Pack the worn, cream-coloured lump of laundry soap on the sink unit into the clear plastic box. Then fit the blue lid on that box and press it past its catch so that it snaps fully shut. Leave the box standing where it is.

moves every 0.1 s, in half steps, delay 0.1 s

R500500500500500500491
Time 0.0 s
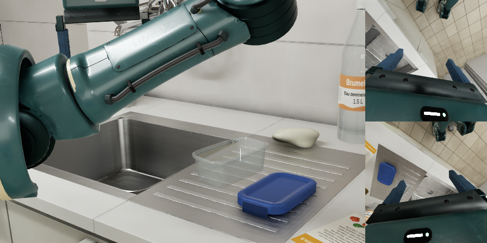C517 R467540446501600500401501488110e519510398 L392530462501600501401501488110e324506447

R507502508501510497500e496490493
R520504519503526494500e490476483
R535506533507546492500e481460472
R547508547510564490500e475454473
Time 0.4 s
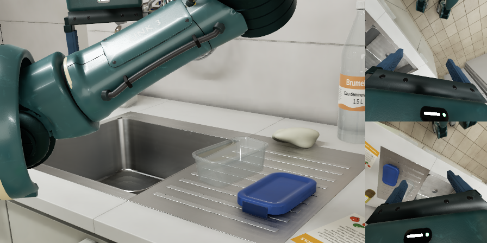C517 R471541450505600501400504507101e517505394 L392530462501600501401501488110e324506447

R556510553512574489500e476460486
R560512556515578487500
R561512557518580487500
R558510557521580488500
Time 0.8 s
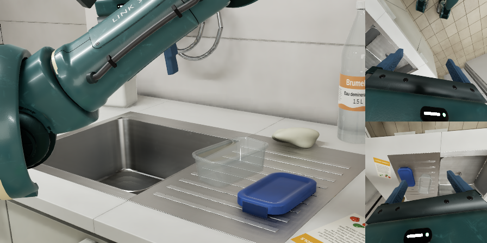C517 R484544461516599506421509560101e512497393 L392530462501600501401501488110e324506447

R558510557524578489500e483478519
R559510558525576491500
R561512557528576493500
R561512557531576494500
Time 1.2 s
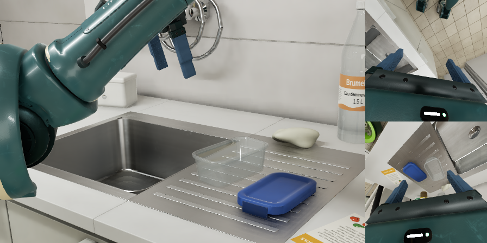C517 R496546474527596511468498595101e509492398 L392530462501600501401501488110e324506447

R558510557533576493500
R556510558535576493500
R557510559539574496500
R559510558540572498500e499508538
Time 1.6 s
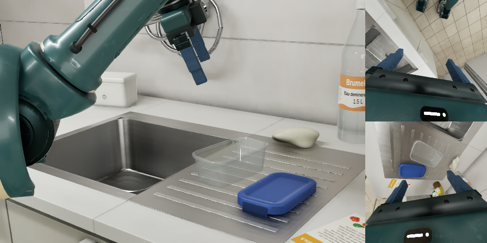C517 R509548486539591516523474594101e504489405 L392530462501600501401501488110e324506447

R558510557542570497500e504516539
R558510557545570497500e495510540
R558510557546568499500e489504541
R556508558548566500500e486504545
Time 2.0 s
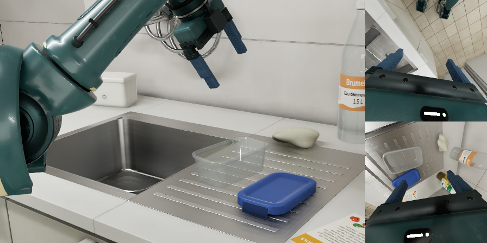C517 R522550499550584520563449558101e503491414 L392530462501600501401501488110e324506447

R556510558551564501500
R556510558554564501500
R556508558555562503500
R556508558558560504500e495526547
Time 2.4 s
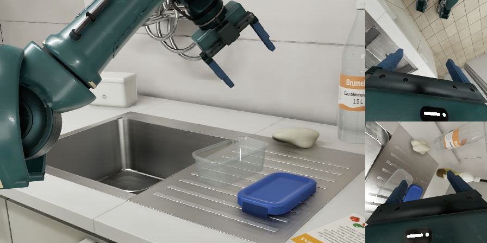C517 R534552511560576525579439500101e500493424 L392530462501600501401501488110e324506447

R556510558560558505500e497532548
R556510558561556506500
R556508558561554506500
R556508558564552507500
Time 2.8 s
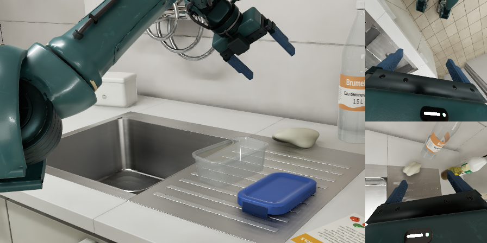C517 R546554523568567529568455443101e499500435 L392530462501600501401501488110e324506447

R553510557564548507500
R551508553561544506500
R541506543551536505500
R529506530538524506500
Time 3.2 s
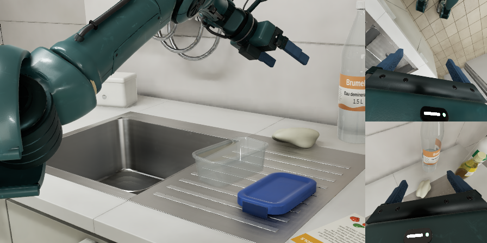C517 R557556535575558532545490411101e495510446 L392530462501600501401501488110e324506447

R516504516523514503500
R506502506
hold
hold
